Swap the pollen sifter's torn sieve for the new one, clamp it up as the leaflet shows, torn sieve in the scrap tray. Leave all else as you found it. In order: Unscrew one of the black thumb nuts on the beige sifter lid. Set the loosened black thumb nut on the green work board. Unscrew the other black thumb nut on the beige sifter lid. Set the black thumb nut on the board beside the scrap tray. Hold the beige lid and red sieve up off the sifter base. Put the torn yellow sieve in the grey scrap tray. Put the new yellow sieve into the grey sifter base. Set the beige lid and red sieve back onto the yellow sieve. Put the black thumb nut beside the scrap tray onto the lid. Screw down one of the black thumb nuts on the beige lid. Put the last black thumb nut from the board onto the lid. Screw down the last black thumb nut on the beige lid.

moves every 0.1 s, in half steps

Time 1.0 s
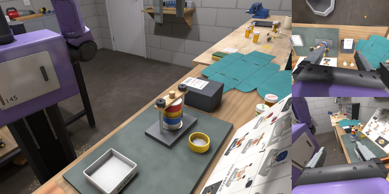C532 R416546335572527564568494427094e296554306 L518533420500600500573500569094e436493418

hold
Le500496510
R500500500 L500500500e499490524
Le499486536
hold
hold
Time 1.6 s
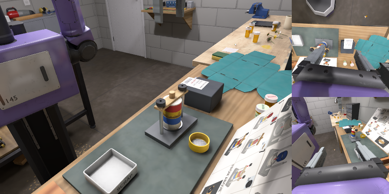C532 R416546335572527564568494427094e296554306 L518533420500600500573500569094e435491422

hold
hold
B500500502
B502500511
B504500526
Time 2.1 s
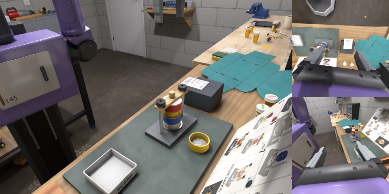C532 R416546335571527565568494427094e297554305 L518533421500600500572500569094e435491423

L502500502 B507500544
L504502502 B509500558
R506500502 L504502504 B511501569
B512501575
L500500504 B512501576
